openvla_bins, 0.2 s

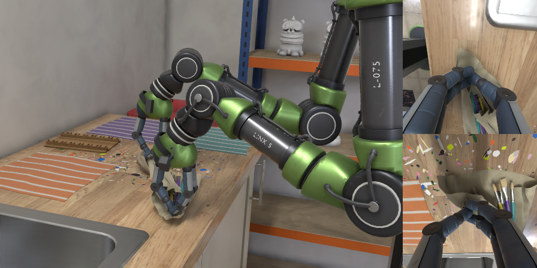R -127 46 1150, -12 98 13, 96 15 -24, 0, tips 0 -4 143, 12 3 147, -12 -2 145. L -55 145 943, -3 96 26, -95 -10 28, 0, tips 0 6 146, 12 -1 146, -12 -4 147. Base. Camera 1330, 5 -96 -27

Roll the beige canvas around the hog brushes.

127 128 130 128 128 128 0 128 128 128 128 128 128 128 128 128 128 128 128 128 128 128 0 128 128 128 128 128 128 128 128 128 128 128 128
